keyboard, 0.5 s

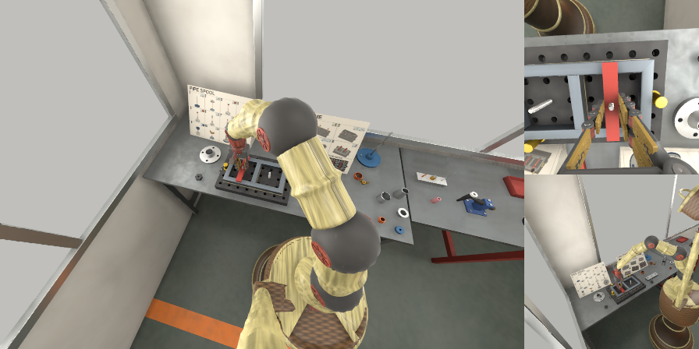R -102 803 496, 1 100 -1, -97 1 25, 27. Base. Camera 890, 0 87 49, 100 0 0

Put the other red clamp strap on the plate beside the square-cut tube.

> z16
